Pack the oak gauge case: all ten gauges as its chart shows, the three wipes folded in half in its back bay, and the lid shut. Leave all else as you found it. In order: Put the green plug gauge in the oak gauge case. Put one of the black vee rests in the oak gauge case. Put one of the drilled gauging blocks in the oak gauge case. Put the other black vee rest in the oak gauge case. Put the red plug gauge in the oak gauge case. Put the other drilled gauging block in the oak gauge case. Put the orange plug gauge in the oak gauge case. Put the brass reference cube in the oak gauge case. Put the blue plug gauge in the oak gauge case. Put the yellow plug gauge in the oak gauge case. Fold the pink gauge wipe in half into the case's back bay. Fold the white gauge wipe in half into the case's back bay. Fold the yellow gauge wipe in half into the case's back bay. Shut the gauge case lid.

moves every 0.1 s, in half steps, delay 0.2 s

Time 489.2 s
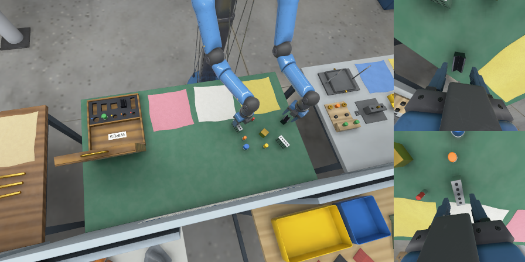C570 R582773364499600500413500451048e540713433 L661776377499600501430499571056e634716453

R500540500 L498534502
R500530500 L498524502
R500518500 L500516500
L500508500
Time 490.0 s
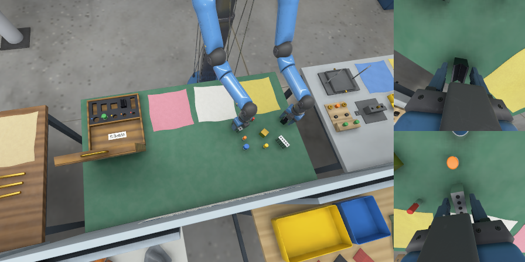C570 R583783363500600500413500451048e541711431 L661785377500600500430500571056e635715452

R500500500500500500460 L500500500500500500460
R500500500500500500460 L500500500500500500460
R500500500500500500460 L500500500500500500460
L500498500500500500460
R500498500500500500460 L500498500500500500466
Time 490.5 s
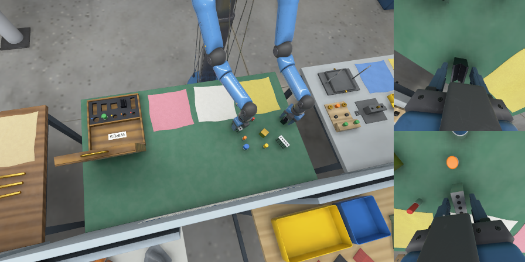C570 R583783363500600500413500451048e541711431 L661785377500600500430500571049e634715452

hold
hold
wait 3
R500492502 L500486500
R500484502 L500472502
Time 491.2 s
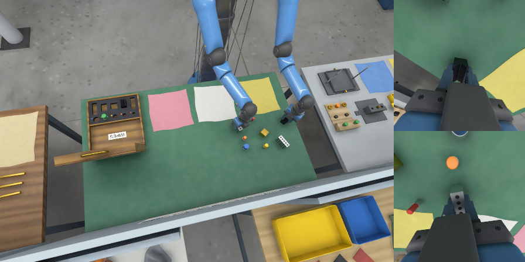C570 R583783363500600500413500451025e542711430 L661785377500600500430500571032e635715452

R500466500 L500450502
R500452502 L498432504500498500500
R500446504 L496434510500492500500
R500448508 L494452518500484500500
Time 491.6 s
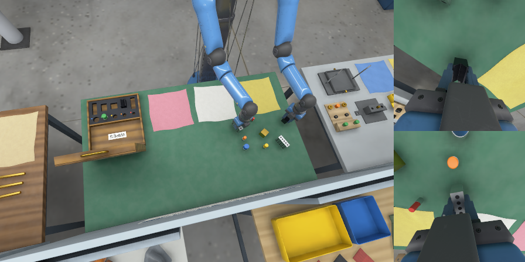C570 R583781363500600500413500451025e541711431 L661780377500600500430500571032e634716453

R500456514500502500500 L492472524500476500500
R502466520 L490486526500472500500
R506474530500506500500 L488490528500472500500
R508480538500510500500 L488490530500472500500
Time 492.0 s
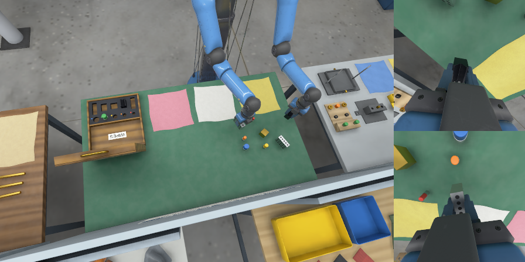C570 R583770365500600500412500452025e541713433 L660769380500600500422500562032e633718455

R506486546500510500500 L488490532500472500500
R508488548500510500500 L488492532500472500500
R508492550502510500500 L488492530500470500500
R508492550502510500500 L490490528500470500500
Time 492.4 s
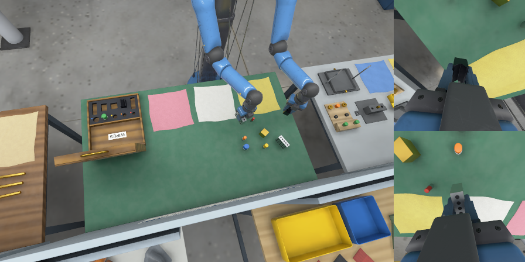C570 R584766372500600500410500457025e539716438 L657768386500600500410500544032e631721461

R510492550500510498500 L490492530500472500500
R508492550500510500500 L488492530500472500500
R508492550500510500500 L488490530500470500500
R508492550500510500500 L488490530500472500500
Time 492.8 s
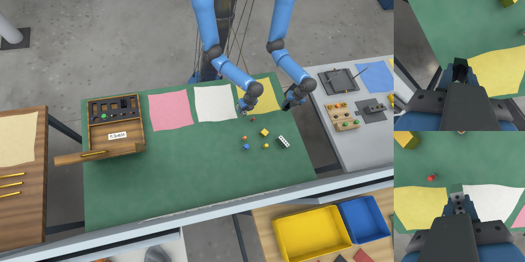C570 R586765383500600500407500464025e538720445 L655767393500600500403500523032e629724467

R508492550500510500500 L488492530500472500500
R508492550500510500500 L488492530502472500500
R508492548500510500500 L488492528502472500500
R508494544502510500500 L490492526500474500500
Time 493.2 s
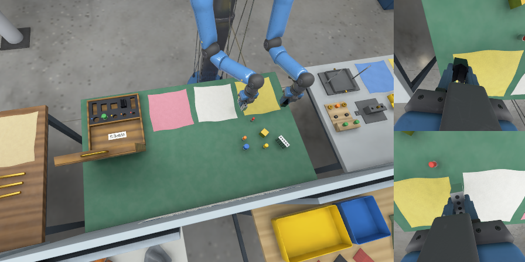C570 R588765392500600500404500471025e536723452 L653766398500600500400500504032e627726473

R506494532502508500500 L492492520500480500500
R504494522500504500500 L494494514500488500500
R502494512
R500496504
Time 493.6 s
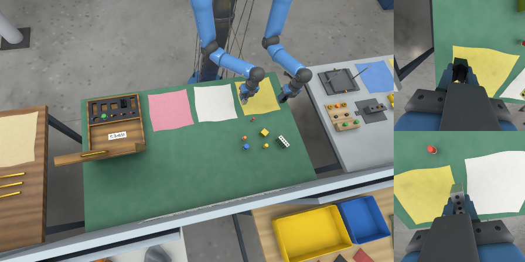C570 R590764403500600501402500479025e534725457 L650765404500600500402500482032e625727477

L500496502500500500500
L500496502
hold
hold
